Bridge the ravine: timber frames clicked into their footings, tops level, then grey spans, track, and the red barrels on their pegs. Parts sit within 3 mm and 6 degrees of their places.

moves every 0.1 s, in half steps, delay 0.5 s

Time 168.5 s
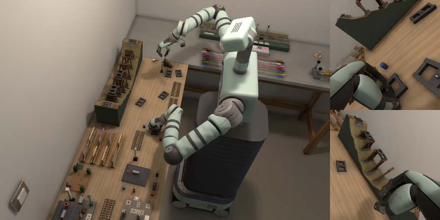C549 R521789602500600500400500492010t513528605i518551605m504551605e601744653 L513844505500600500600500493022t513485604i512438605m505463556e533789429

L420408530500504500500
L415414532500504500500
L411420533500506500500
L408424534501506503500
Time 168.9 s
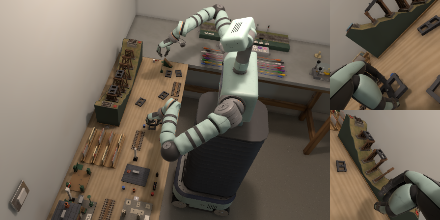C549 R521789602500600500400500492010t513528605i518551605m504551605e601744653 L507832507500600500600500492022t513485604i512438605m505463554e529781430

L404430535501504503500
L401440536501506503500
L399456537501506503500
L399474535501506503500
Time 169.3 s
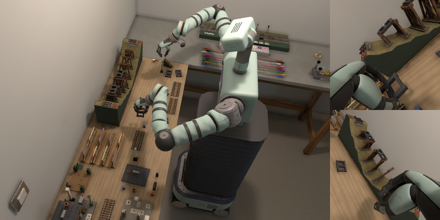C549 R521789602500600500400500492010t513528605i518551605m504551605e601744653 L490813514500600499599499489022t513485604i512438605m505462553e522769437

L419508527
L443536519501502504500
L470542509
L492534499
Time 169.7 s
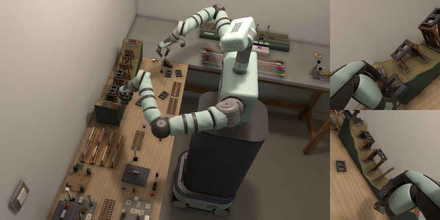C549 R521789602500600500400500492010t513528605i518551605m504551605e601744653 L469798522501600500599499485022t513485604i512438605m505462553e518762448

L501520496499500502500
hold
hold
hold
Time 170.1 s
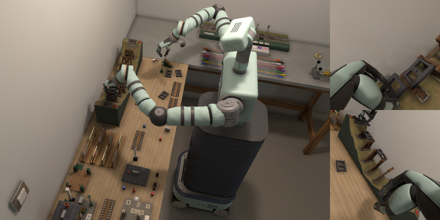C549 R521789602500600500400500492010t513528605i518551605m504551605e601744653 L451798529501600500598499482022t513485604i512438605m505462553e516762463

L501502496
L502506494503502499500
L504510495t500483496
L504510495
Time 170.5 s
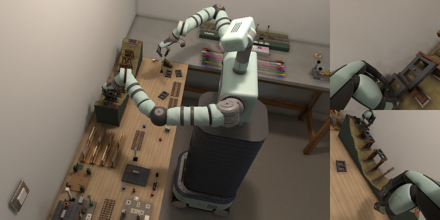C549 R521789602500600500400500492010t513528605i518551605m504551605e601744653 L449803529500600500598500482022t513485604i512438605m505462553e517764465

L503508497
L503504499
hold
hold
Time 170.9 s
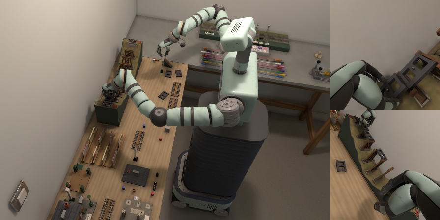C549 R521789602500600500400500492010t513528605i518551605m504551605e601744653 L449805529500600501598500481022t513485604i512438605m505462553e517765464

hold
Rt500496501i500506501m500498498 L501498496
Rt499485502i498518502m500489488
Rt500472501i497528501m501484472
